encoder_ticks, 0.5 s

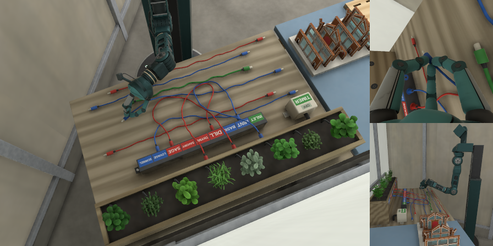R joints -10 -3 116 -69 -54 -120, 520 -89 70, 59 -46 -66, -51 43 -75, 6, tips 0 -15 153, 9 5 152, -9 5 152. Torso joints 586. Base. Camera 938 197 1057, -36 -6 -93, -6 100 -4
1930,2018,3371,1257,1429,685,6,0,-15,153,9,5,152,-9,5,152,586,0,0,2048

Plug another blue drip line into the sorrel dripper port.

1941,1971,3340,914,1698,1070,0,0,-15,152,-4,-2,145,4,-2,145,586,0,0,2048
